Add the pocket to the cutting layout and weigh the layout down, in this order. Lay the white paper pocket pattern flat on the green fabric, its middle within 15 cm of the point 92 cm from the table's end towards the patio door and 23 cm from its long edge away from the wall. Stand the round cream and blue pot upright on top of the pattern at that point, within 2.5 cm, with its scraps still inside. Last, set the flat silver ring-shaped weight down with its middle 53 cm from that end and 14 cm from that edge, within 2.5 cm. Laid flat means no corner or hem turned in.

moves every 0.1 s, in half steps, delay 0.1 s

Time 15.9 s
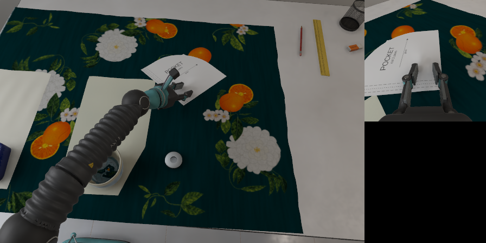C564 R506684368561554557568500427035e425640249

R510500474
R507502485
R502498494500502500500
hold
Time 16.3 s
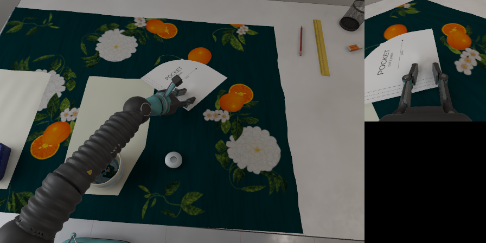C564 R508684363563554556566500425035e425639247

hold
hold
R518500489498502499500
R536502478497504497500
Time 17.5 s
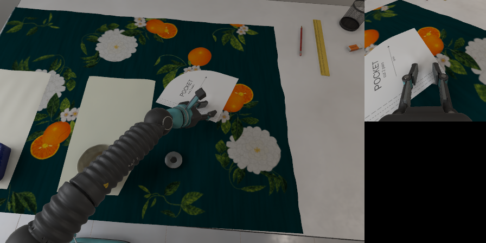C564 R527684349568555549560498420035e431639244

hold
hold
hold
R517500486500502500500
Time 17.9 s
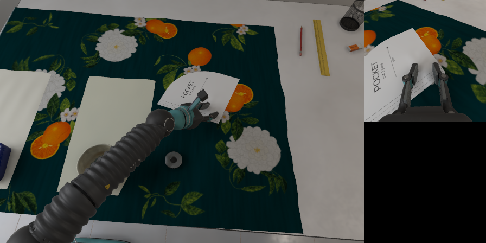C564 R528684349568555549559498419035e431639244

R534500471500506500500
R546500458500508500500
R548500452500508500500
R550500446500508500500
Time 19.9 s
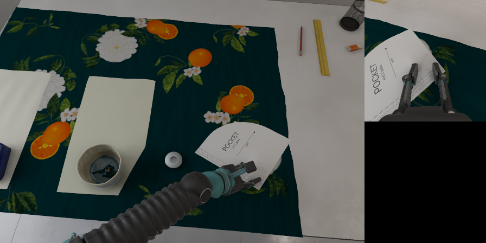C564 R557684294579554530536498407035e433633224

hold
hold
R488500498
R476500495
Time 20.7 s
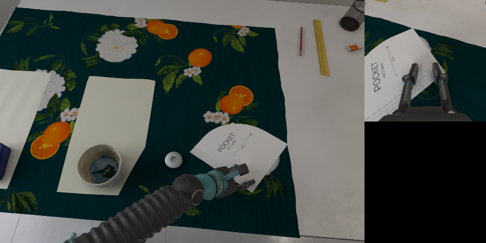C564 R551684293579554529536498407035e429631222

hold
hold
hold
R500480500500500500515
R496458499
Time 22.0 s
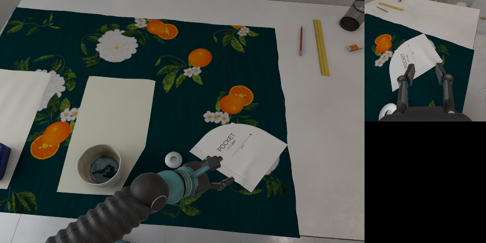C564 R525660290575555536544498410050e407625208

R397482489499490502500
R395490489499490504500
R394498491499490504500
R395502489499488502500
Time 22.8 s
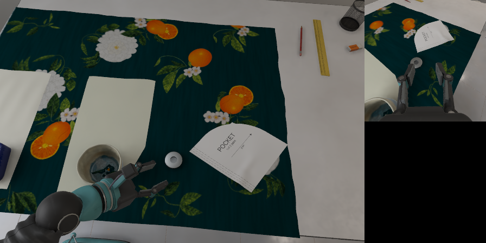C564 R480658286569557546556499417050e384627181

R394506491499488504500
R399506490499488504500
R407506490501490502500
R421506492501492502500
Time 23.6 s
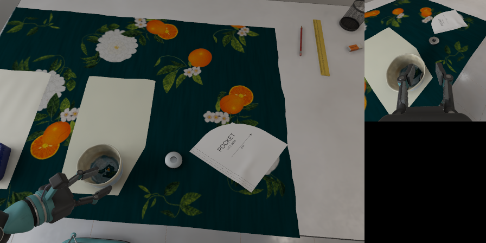C564 R450659283563558552564500423050e387634160

hold
hold
R508518509
R514536515
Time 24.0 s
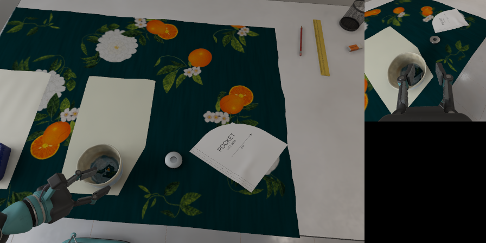C564 R450661283562558553565500424050e387633160

R521548519
R521548519
R519546518
R514538515
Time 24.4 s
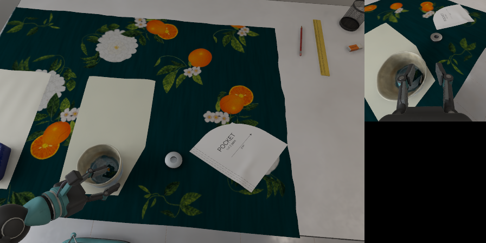C564 R454671287562558552565500424050e387631166

R508520509
hold
hold
R500500500500500500460
R500500500500500500460
R500500500500500500460
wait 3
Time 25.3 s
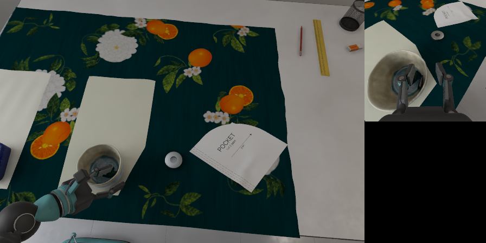C564 R455673288562558552565500424050e387631167

hold
hold
R500500500500500500460
hold
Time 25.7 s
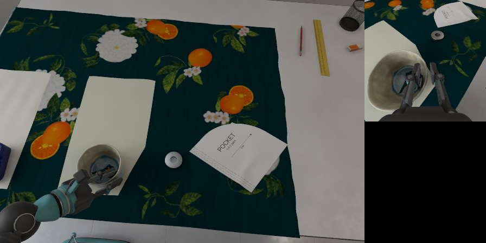C564 R455673288562558553565500424010e387631167

hold
hold
hold
hold
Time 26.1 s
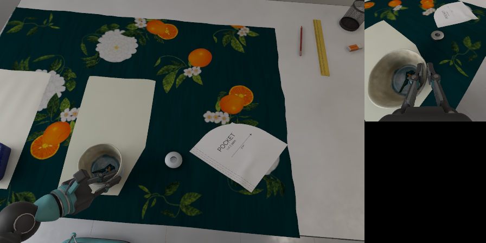C564 R455673288562558552565500424009e387631167

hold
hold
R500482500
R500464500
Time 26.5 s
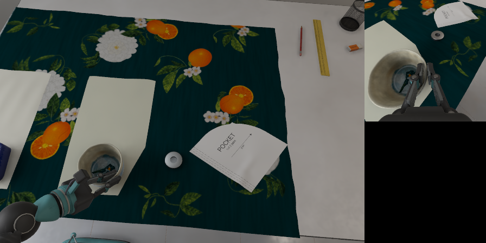C564 R455672288562558552565500424009e387631167

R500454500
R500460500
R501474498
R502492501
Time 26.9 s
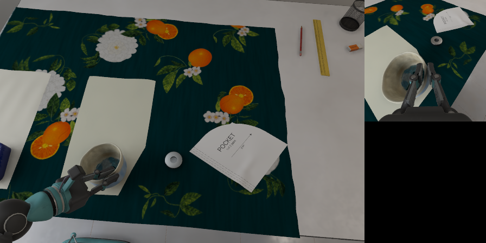C564 R455665288562559552565500424011e387631167

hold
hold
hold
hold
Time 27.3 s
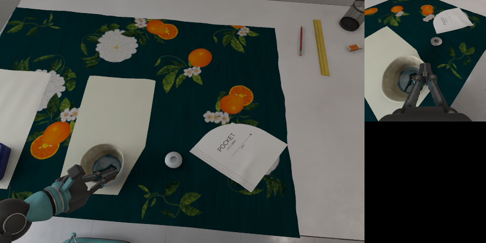C564 R456665288562558552565500424000e387631167

hold
R500500500500500500540
R500500500500500500540
R500500500500500500540
R500500500500500500540
R500500500500500500540
R500500500500500500540
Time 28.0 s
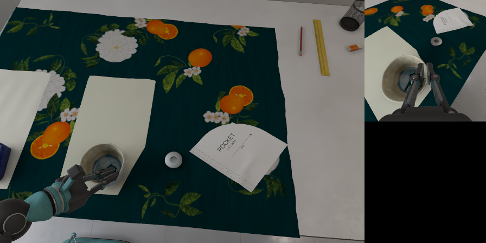C564 R455665288562558552565500424025e387631167

R500500500500500500525
hold
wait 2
R500502500
R504518501497500503500
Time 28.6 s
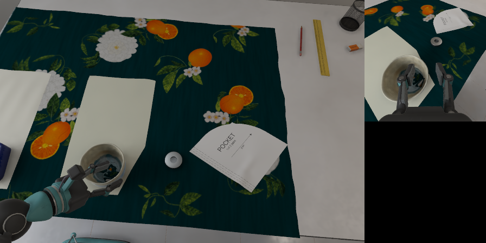C564 R455665288562558552565500424050e387631167

R508536502496500507500
R510544503494500506500
R508540500494500505500
R506526502497500503500
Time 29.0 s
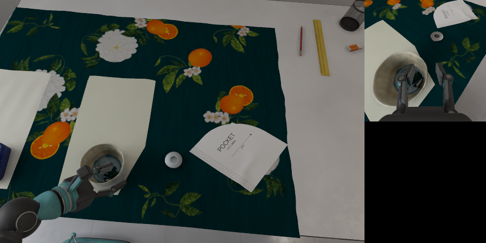C564 R457673289560563550565499424050e386630170

R502510501
hold
hold
hold
R500500500499500502460
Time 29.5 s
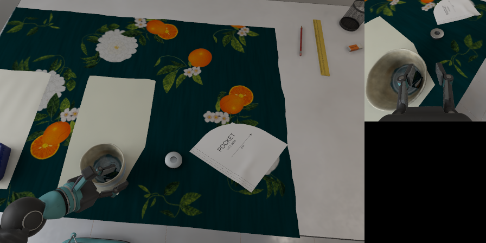C564 R457674289559563550565500424050e386630171

R500500500499500502460
R500500500500500500460
R500500500501500498460
R500500500500500500468
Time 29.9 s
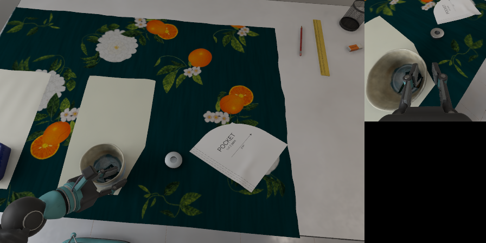C564 R457674289559563550565500424013e386630171

hold
hold
hold
hold
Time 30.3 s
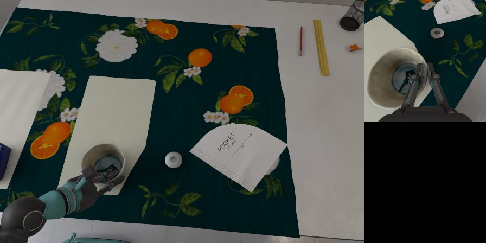C564 R457674289559564550565500424009e386630171

hold
hold
hold
hold
R500482500
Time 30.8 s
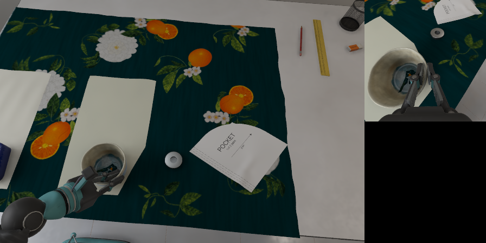C564 R457674289558564550565501424008e386630171

R500464500
R500454500
R500460500
R500474500
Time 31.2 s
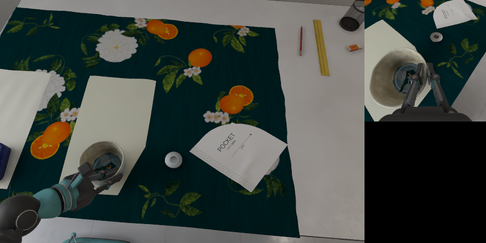C564 R457667289559564549565499424008e386630171

R500488500
hold
hold
R520498502502502501500
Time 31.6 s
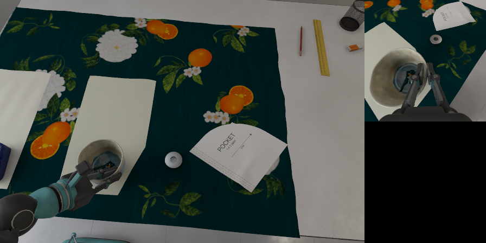C564 R457665289559564550565500424008e386630171

R542496507502506501500
R566496510500510500500
R581496510500512500500
R596498513502512501500
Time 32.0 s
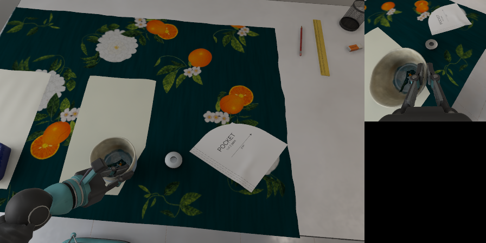C564 R470665290562564546560499420008e387627180

R605496513502514499500
R609494514501514498500
R607494514500514500500
R609496512502514501500
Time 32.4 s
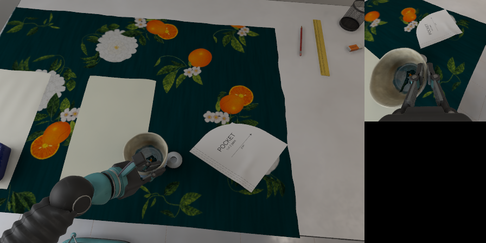C564 R492664293565564540552500415008e394625195

R609494512502514499500
R609494514502516499500
R607494514501516498500
R609496514501514498500
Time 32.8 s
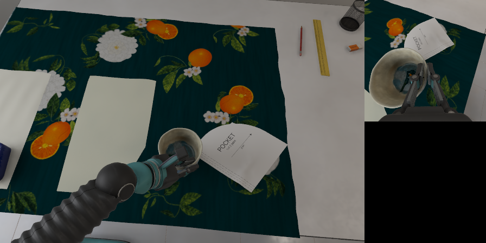C564 R515664296570564533543500410008e406625208

R607494514502514499500
R604496515502514501500
R596500513502512499500
R578510511501510498500
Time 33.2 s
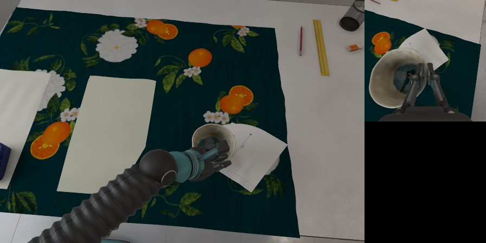C564 R537664299572564526534500406008e422629221

R558520507501508498500
R538528507502506499500
R524534503
R510534501
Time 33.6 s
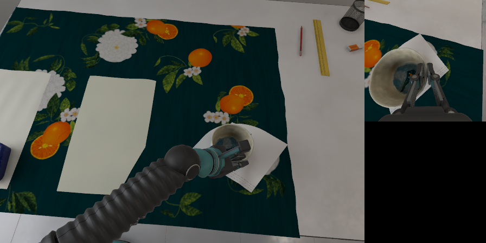C564 R546670300574564523530500404008e429632225

R504528499500500500500
R498514499
hold
hold
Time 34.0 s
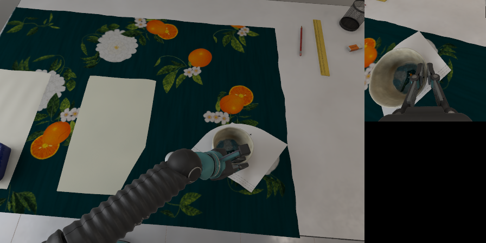C564 R547673300574563523529501404008e429632225

R500498500500500500500
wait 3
R500500500500500500540
R500500500500500500540
R500500500500500500540
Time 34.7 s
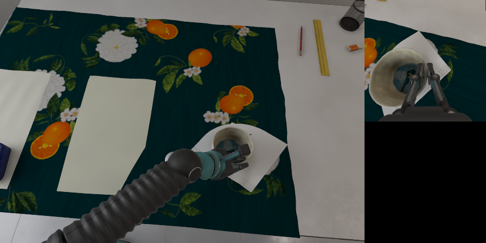C564 R547673300574564523529501404012e429632225

R500500500500500500540
R500500500500500500540
R500500500500500500531
hold
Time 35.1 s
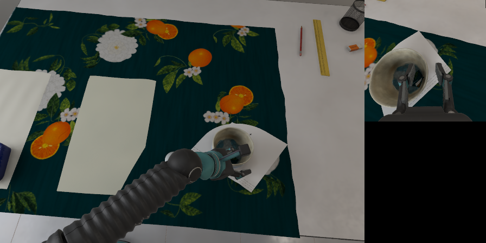C564 R547673300574564523529501404058e429632225

hold
hold
hold
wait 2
R492484498498500499500
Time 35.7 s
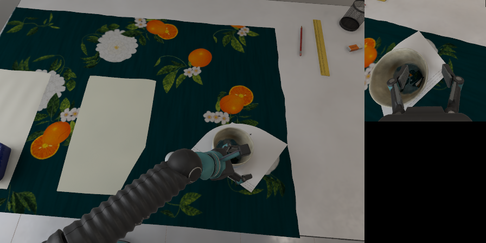C564 R547673300574564523529501404076e429632225

R484466497
R472446496
R462442495500498500500
R438448498501494498500
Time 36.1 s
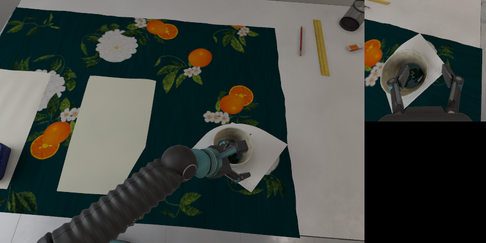C564 R541664299574563523530500405076e425630223

R415462503501490498500
R403482508501488498500
R400496511501488498500
R400506513501486498500
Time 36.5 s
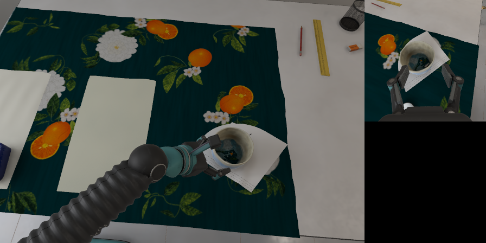C564 R522659301573562529537500407076e412626215

R400512511501486498500
R407530509500486500500
R415546510500488500500
R434556509502490501500
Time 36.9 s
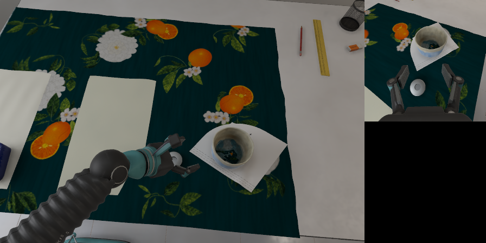C564 R503665303571560536546499411076e403625206

R450556508502492501500
R465548504500494500500
R474534503
R487518502
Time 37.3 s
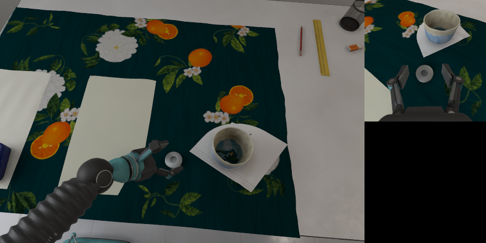C564 R495675304570560539549500413076e400624202

R496506501
hold
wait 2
R505512504
R511526505
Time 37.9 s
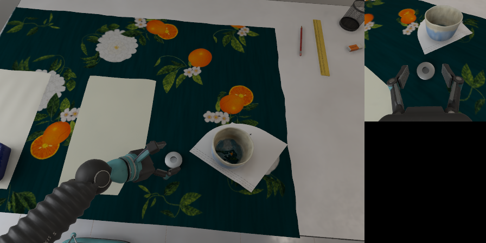C564 R494675304570560540550500413076e400624203

R513534506
R511532505
R510526507
R507522504
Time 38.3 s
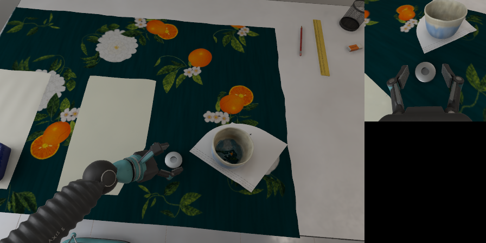C564 R496682305570560539550500413076e402625206

R504512501
hold
hold
hold
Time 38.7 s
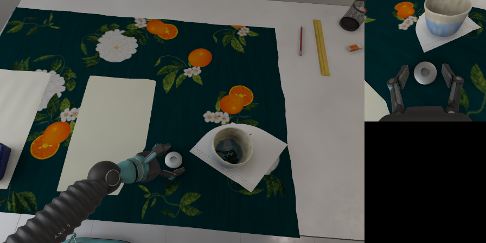C564 R497684306570560539550500413076e403625207

R500498500500500500460
R500498500500500500460
R500500500500500500460
hold
R500500500500500500460
R500500500500500500460
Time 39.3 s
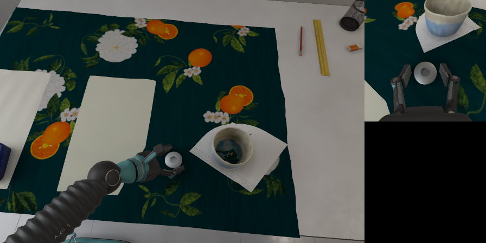C564 R497684306570560539550500413054e403625207

R500500500500500500490
R500500500500500500490
R500500500500500500490
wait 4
R500484500
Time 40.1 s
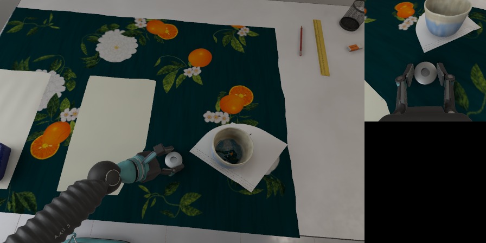C564 R497684306570560540550500413054e403625207

R500468500
R498460499
R500466500
R500478500
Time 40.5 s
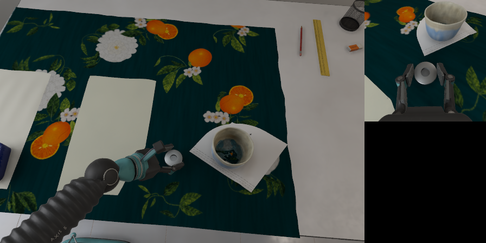C564 R497678306569560539550500413054e402625205

hold
hold
hold
R480500498500496500500
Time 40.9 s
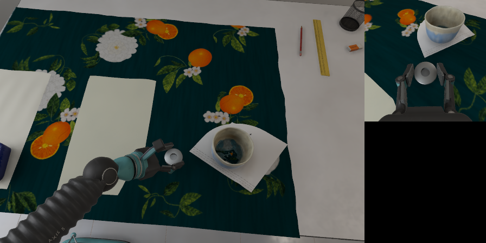C564 R497676306570560540550500413054e402625205

R458498493500492500500
R434494490500488500500
R418496487500486500500
R404496485500484500500
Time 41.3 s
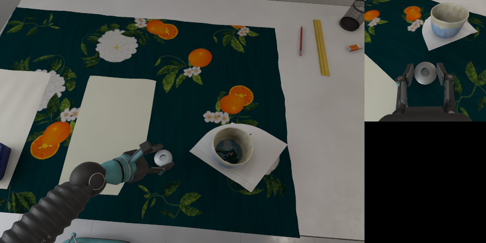C564 R485676304567560545556500417054e397625197

R398496484500482500500
R394494484499480502500
R392494484499480502500
R394496484499480502500
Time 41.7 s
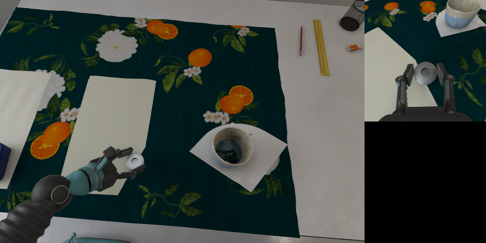C564 R463675301560559553566499425054e391626182

R400498484499482502500
R416506489499484502500
R434516490499488502500
R456528495499492502500
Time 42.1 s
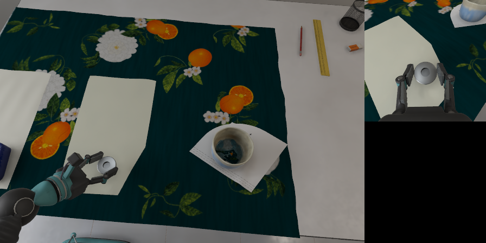C564 R445676298554560559574500433054e392629171

R471534498500494500500
R486536498
R494530498
R498518499
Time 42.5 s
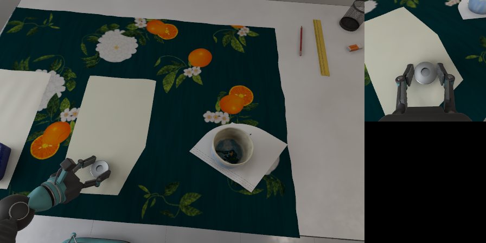C564 R441683298553560561576500435054e393629169

hold
hold
hold
R500500500500500500526
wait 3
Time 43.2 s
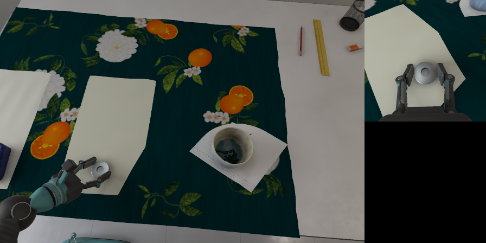C564 R441684298552560561576500435054e393629170

hold
hold
hold
hold
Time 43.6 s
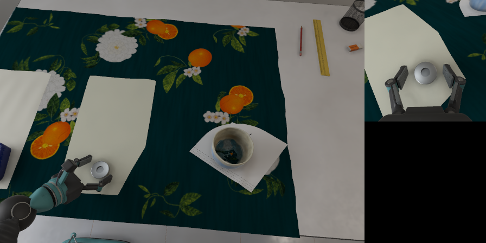C564 R441684298553560561576499435080e393629170

R501490498
R497474495
R494454492
R490438491
R489424488
